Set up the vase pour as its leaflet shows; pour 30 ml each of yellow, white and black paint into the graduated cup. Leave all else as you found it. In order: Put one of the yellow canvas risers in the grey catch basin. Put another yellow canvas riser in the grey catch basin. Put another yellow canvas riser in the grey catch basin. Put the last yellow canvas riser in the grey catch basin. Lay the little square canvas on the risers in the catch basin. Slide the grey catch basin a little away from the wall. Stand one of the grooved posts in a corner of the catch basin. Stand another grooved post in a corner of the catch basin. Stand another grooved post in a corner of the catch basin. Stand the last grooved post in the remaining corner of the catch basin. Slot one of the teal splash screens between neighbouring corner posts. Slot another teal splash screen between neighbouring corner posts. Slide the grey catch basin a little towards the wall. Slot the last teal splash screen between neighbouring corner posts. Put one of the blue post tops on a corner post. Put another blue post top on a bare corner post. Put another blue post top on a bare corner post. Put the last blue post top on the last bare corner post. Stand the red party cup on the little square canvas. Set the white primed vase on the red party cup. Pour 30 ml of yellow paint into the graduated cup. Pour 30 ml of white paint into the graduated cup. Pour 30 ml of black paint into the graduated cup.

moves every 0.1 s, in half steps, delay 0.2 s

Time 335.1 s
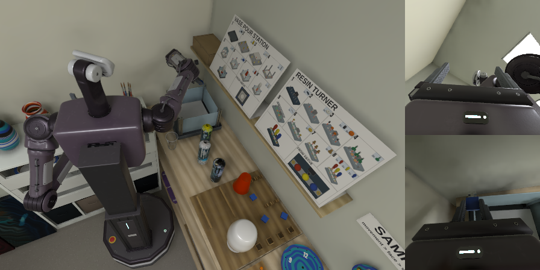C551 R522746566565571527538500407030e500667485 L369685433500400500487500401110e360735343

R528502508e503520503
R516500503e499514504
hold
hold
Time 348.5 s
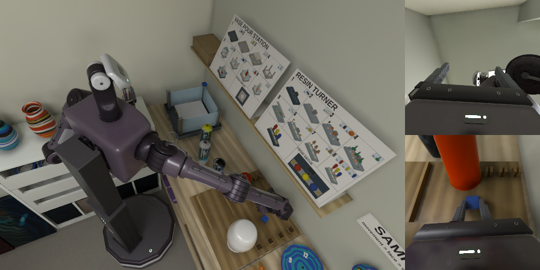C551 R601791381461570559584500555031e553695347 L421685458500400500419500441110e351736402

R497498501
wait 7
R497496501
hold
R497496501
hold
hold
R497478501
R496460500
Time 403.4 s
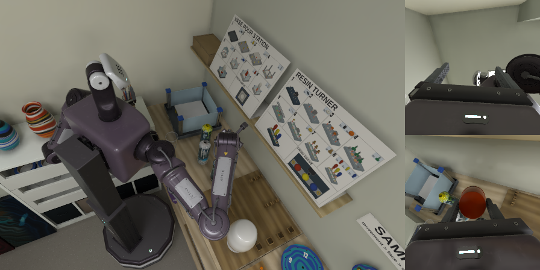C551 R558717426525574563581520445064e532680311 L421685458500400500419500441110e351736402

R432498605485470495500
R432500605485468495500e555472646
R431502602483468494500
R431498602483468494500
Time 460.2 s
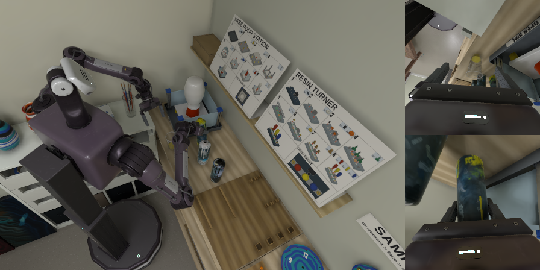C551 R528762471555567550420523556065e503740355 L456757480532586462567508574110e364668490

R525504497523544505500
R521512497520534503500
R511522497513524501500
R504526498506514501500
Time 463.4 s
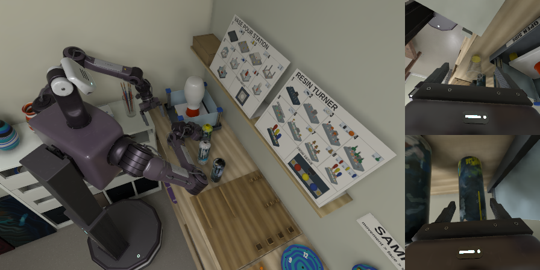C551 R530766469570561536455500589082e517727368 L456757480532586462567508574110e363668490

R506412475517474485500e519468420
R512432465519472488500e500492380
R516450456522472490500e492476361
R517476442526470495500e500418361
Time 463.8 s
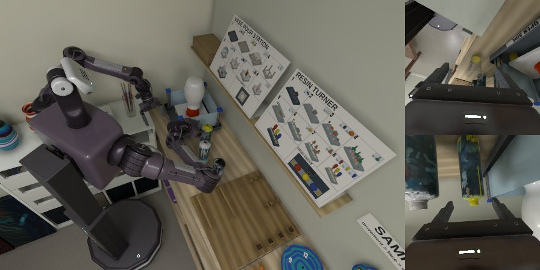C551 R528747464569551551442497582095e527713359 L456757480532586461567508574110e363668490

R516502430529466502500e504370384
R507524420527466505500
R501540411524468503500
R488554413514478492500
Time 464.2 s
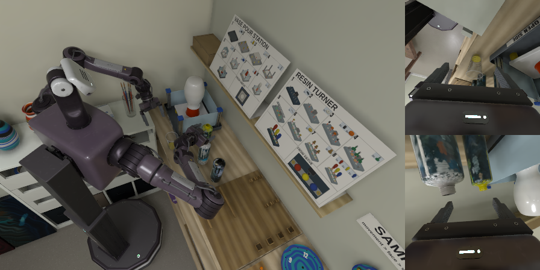C551 R532741451556536574425485564095e527696330 L456757480532586462567507574110e364668490

R465566424501492479500
R453568443491504473500
R454566460486512473500
R468554483488510481500
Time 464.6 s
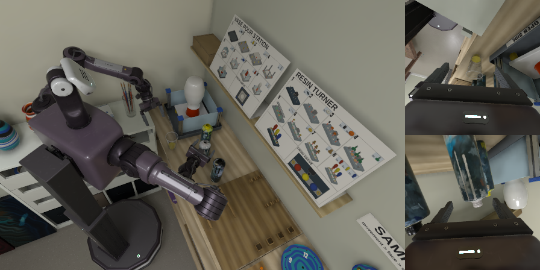C551 R529753433544526586415483549095e526685325 L456757480532586462567508574110e364668490

R489538503494504491500
R502520508498502496500
hold
hold
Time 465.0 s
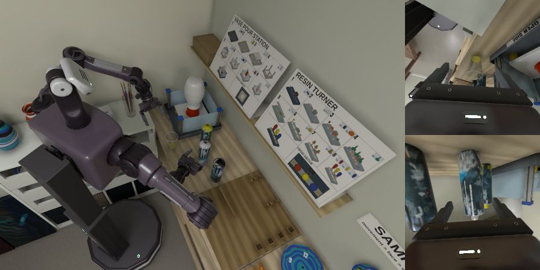C551 R523765429553526581416499555095e521703324 L456757480532586462567507574110e364668490

hold
hold
hold
R497500501
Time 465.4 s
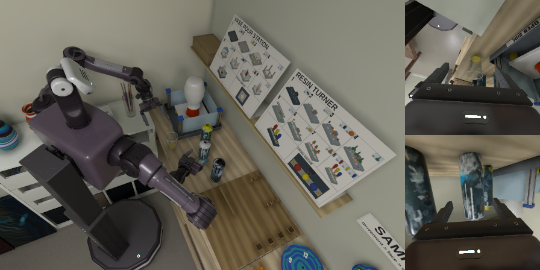C551 R524766429553525581417500555095e521704324 L456757480532586462567508574110e364668490

hold
hold
hold
hold
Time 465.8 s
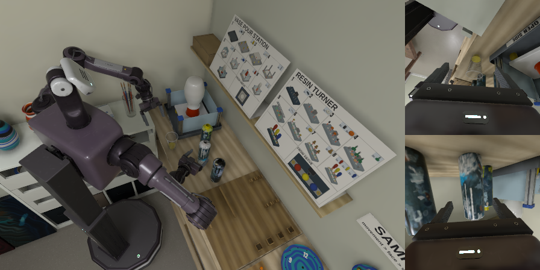C551 R524766429553526581417500555095e521705324 L456757480532586462567508574110e364668490

hold
hold
R506500513
R515504526
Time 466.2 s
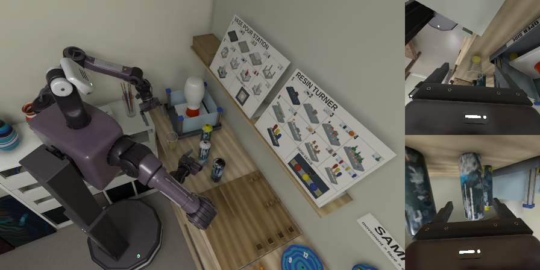C551 R524766429553526581417500555095e521705324 L456757480532586462567508574110e364668490

R519506533
R520508536
R520510536
R519508533
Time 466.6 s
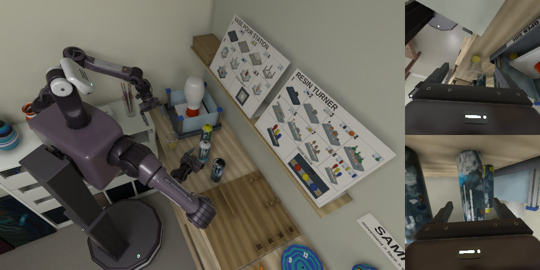C551 R527767434553525581417500555095e521707326 L456757480532586462567508574110e364668490

R516506527
R510506518
R504502509
R499498502
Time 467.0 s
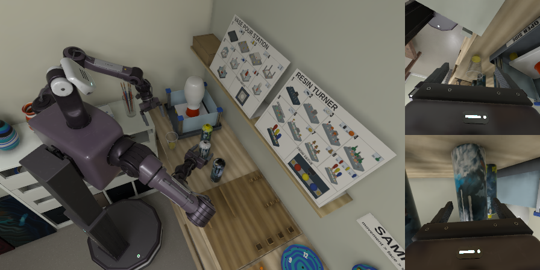C551 R532769442553525581417500555095e520710329 L456757480532586462567508574110e364668490

hold
R497498498500500500460
R498498499500500500460
R498498499500500500460
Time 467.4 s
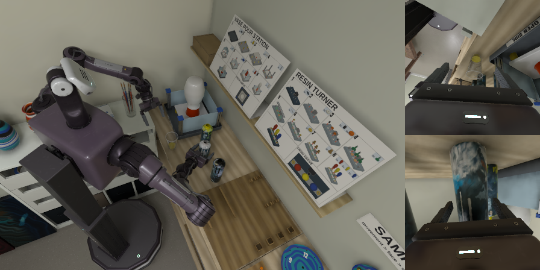C551 R533770443553526581417500555095e520711329 L456757480532586462567508574110e364668490

hold
hold
R496498500500500500460
R496498500500500500460
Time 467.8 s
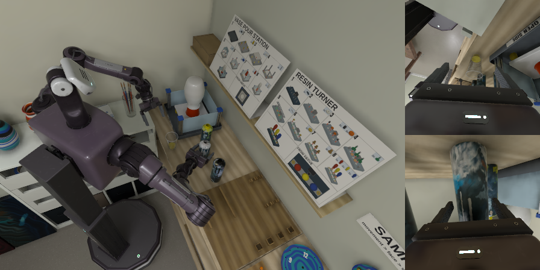C551 R533770443553526581417500555086e520711329 L456757480532586462567508574110e364668490

R498498499500500500490
R498498499500500500490
R498498499500500500490
hold
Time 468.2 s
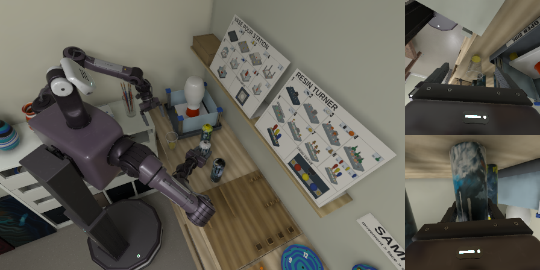C551 R533770443553526581417500555064e520711329 L456757480532586462567508574110e364668490

hold
hold
hold
R497480498
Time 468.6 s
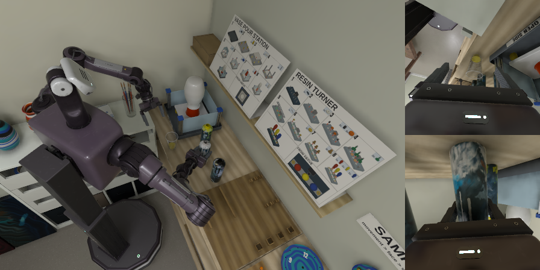C551 R533770443553526581417500555064e520711329 L456757480532586462567508574110e364668490

R494462499499500497500
R485456505495498490500
R473462509488496478500
R457470516481496467500
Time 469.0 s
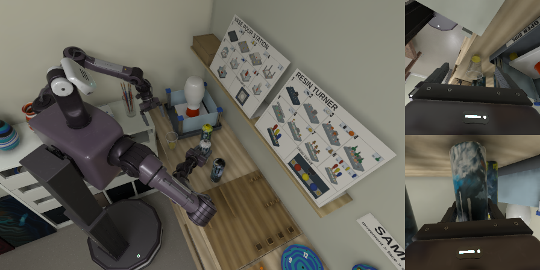C551 R533766443553526580417501555064e521708328 L456757480532586462567508574110e364668490

R445482520475494456500
R442484521473494453500
R441484520473494453500
R441484520473494453500
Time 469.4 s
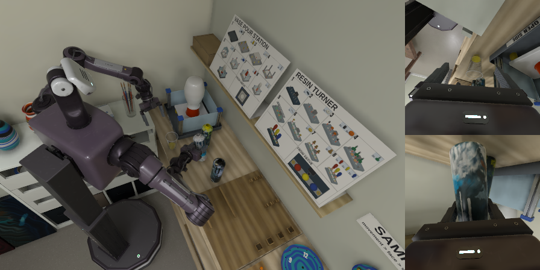C551 R525761446557525579418528550064e519715331 L456757480532586462567508574110e364668490

R441486520474492451500
R442486521474492451500e438568520
R448486519474494451500e421568505
R462494512476496455500e426550498
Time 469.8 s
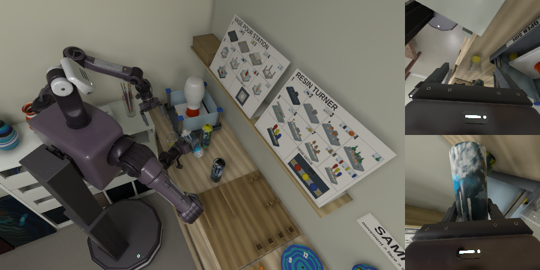C551 R512758451561519577433565537064e510730338 L456757480532586462567508574110e364668490

R477502507480496460500e441532496
R488510500482498465500e457522494
R497512498486500470500e467516496
R498508499489500476500e480510502
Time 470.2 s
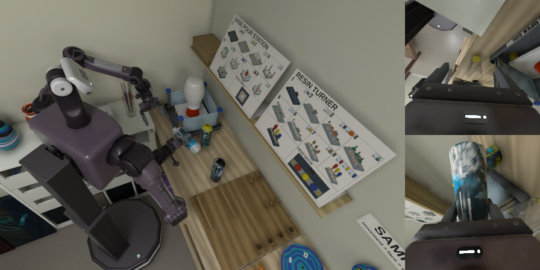C551 R504757454564512576459589521064e494741337 L456757480532586462567507574110e364668490

R498506499492500483500
R498502499494500487500
R497502498493500489500
R497500498496500491500
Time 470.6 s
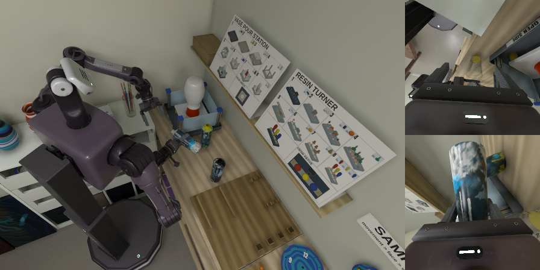C551 R504760454566507575475596513064e490744337 L456757480532586462567508574110e364668490

R498500499499500494500
R498498499498500496500
hold
hold
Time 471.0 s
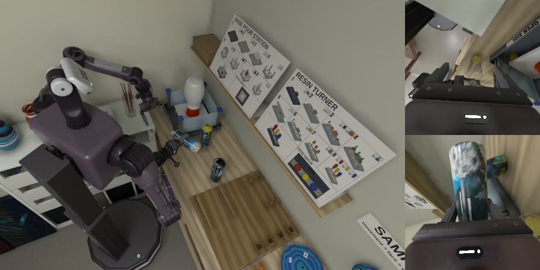C551 R503761454566505575481598510064e489744337 L456757480532586462567508574110e364668490

hold
hold
hold
hold
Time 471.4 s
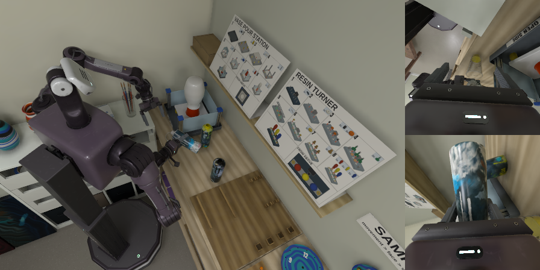C551 R503760454566505575482598509064e489744337 L456757480532586462567508574110e364668490

hold
hold
hold
hold
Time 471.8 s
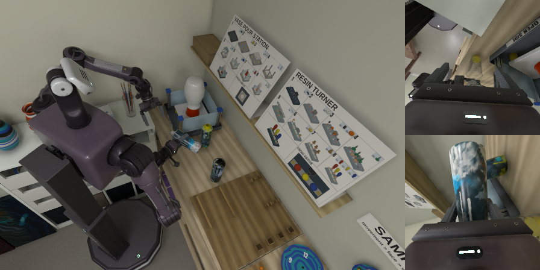C551 R503761454566505575482598509064e489744337 L456757480532586462567508574110e364668490

hold
R498490499496500491500
R498484499493500484500e493502500
R498482499491500480500e484504495
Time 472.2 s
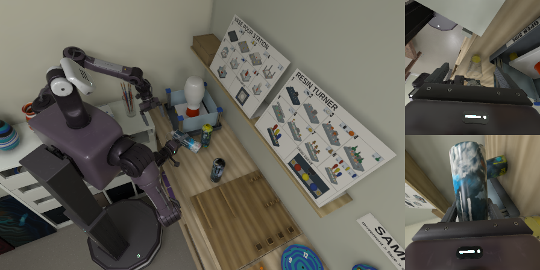C551 R503761454566505575482598509064e489744337 L456757480532586462567508574110e364668490

R498482496493500481500e489504495
R498486496495500490500
R498494499498500496500
hold
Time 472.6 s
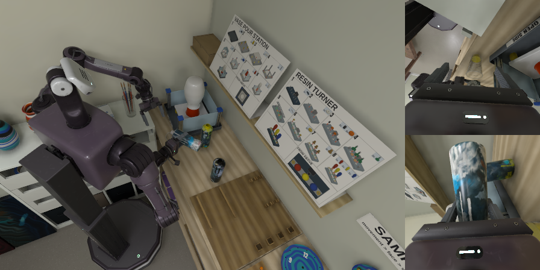C551 R503757454566501575495600503064e487744336 L456757480532586462567508574110e364668490

hold
R499502497504500505500
R499508497509500512500
R498512496508500517500
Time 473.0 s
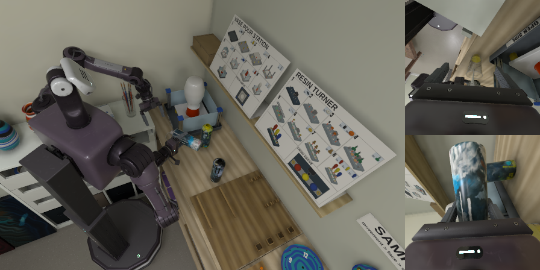C551 R503757454566501575496600502064e487745336 L456757480532586462567508574110e364668490

R497510498508500514500
R498504499505500508500
hold
hold
